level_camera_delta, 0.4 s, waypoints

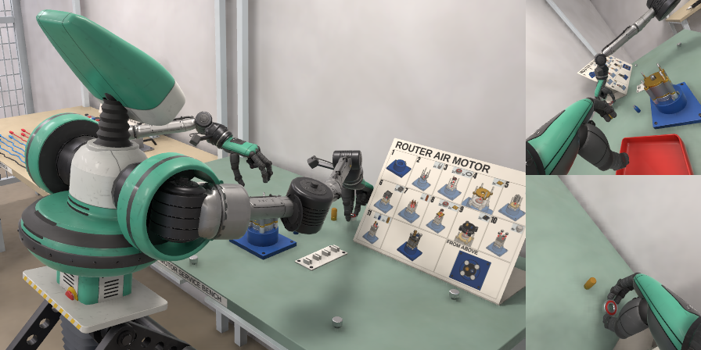R 252 680 1543, 0 100 -1, 44 1 90, 26, tips 15 28 124, 24 69 125, 6 69 125, -9 41 57, -21 41 52. L -23 601 1601, 32 94 -12, -86 34 38, 66, tips 15 -6 125, 24 -87 125, 6 -87 125, -9 -40 66, -22 -39 59. Base. Camera 722, 0 34 94, 100 -1 0

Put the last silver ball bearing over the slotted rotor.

R487469493500503500485t500508498i500497499m500495499r499502499l500501499 L500500500500500500501t500500500i500500500m500500500r500500500l500500499 B500500500
